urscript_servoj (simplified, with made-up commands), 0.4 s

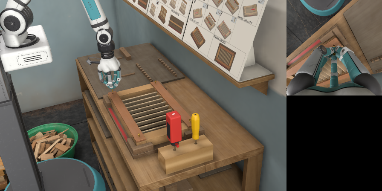R joints 20 32 133 1 15 -20, 403 -121 106, 0 0 -100, 100 0 0, 0, tips 0 -7 145, 6 -2 147, 4 6 145, -5 7 146, -7 -2 146. Torso joints 752. Base. Camera 104 -1552 882, 26 82 -50, 94 -34 -8
servoj([0.3430, 0.5571, 2.3207, 0.0109, 0.2627, -0.3559])
rq_move(255)
set_thumb([0.000, -0.007, 0.145])
set_index([0.006, -0.002, 0.147])
set_middle([0.004, 0.006, 0.145])
set_ring([-0.005, 0.007, 0.146])
set_little([-0.007, -0.002, 0.146])
set_torso([0.752])
set_base([0.000, 0.000, 0.0000])

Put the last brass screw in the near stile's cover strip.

servoj([0.3421, 0.5848, 2.3194, 0.0004, 0.2291, -0.3450])
set_thumb([0.000, 0.001, 0.140])
set_index([-0.009, 0.002, 0.137])
set_middle([-0.005, -0.004, 0.136])
set_ring([0.003, -0.004, 0.137])
set_little([0.008, 0.003, 0.136])
set_base([0.000, 0.000, 0.0001])
